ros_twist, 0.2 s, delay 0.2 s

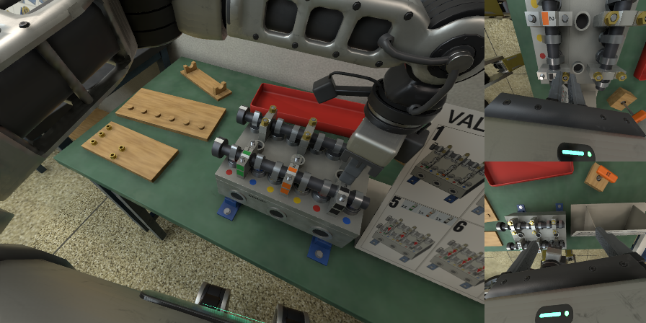R 468 -178 359, 0 0 -100, 0 -100 0, 110. L 348 -104 173, 0 0 -100, 91 -42 0, 13. Base. Head 14 53. Camera 111 18 470, 58 15 -80, 25 -97 0

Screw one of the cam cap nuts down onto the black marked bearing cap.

right_twist: {linear: {x: 0.000, y: 0.000, z: 0.000}, angular: {x: 0.00, y: 0.00, z: 0.00}}
right_gripper: {position: 0.110}
left_twist: {linear: {x: -0.005, y: -0.001, z: -0.001}, angular: {x: 0.00, y: 0.00, z: -1.97}}
left_gripper: {position: 0.009}
cmd_vel: {linear: {x: 0.000, y: 0.000}, angular: {z: 0.00}}
head: {pan: 0.00, tilt: 0.00}
